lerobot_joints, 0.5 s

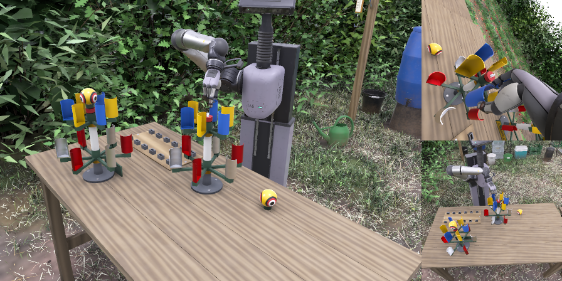R joints 146 41 62 112 -79 -67 60, 466 -54 303, 0 0 -100, 99 13 0, 24, tips 12 13 104, 12 63 105, 5 37 53, -9 35 47. Torso joints 674. Base. Camera 1550 430 686, -83 -38 -41, -42 91 2
{"j1.pos": 146.3, "j2.pos": 40.6, "j3.pos": 62.4, "j4.pos": 112.1, "j5.pos": -79.5, "j6.pos": -67.2, "j7.pos": 59.6, "grip.pos": 30, "thumb_x.pos": 12.0, "thumb_y.pos": 13.4, "thumb_z.pos": 104.4, "index_x.pos": 12.3, "index_y.pos": 62.8, "index_z.pos": 105.3, "middle_x.pos": 5.1, "middle_y.pos": 37.4, "middle_z.pos": 52.8, "ring_x.pos": -9.0, "ring_y.pos": 35.4, "ring_z.pos": 47.2, "t1.pos": 673.6, "forward.pos": 0.0, "left.pos": 0.0, "turn_left.pos": 0.0}

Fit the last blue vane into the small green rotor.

{"j1.pos": 146.2, "j2.pos": 40.7, "j3.pos": 62.4, "j4.pos": 112.1, "j5.pos": -79.4, "j6.pos": -67.2, "j7.pos": 59.5, "grip.pos": 35, "thumb_x.pos": 12.0, "thumb_y.pos": 9.5, "thumb_z.pos": 104.4, "index_x.pos": 12.3, "index_y.pos": 66.3, "index_z.pos": 105.4, "middle_x.pos": 5.1, "middle_y.pos": 37.4, "middle_z.pos": 52.7, "ring_x.pos": -9.0, "ring_y.pos": 35.5, "ring_z.pos": 47.2, "t1.pos": 673.6, "forward.pos": 0.0, "left.pos": 0.1, "turn_left.pos": 0.0}
